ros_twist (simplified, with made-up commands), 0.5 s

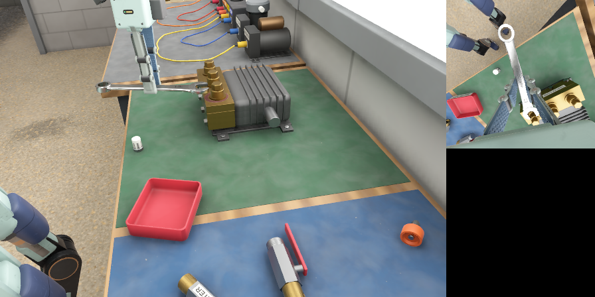R 408 -9 970, 0 0 -100, 61 79 0, 20. Base. Camera 200 -681 1275, 39 71 -58, 86 -51 -6

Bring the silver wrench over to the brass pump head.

twist: {linear: {x: 0.009, y: -0.011, z: 0.003}, angular: {x: 0.00, y: 0.00, z: 0.02}}
gripper: {position: 0.000}
cmd_vel: {linear: {x: 0.000, y: 0.000}, angular: {z: 0.000}}
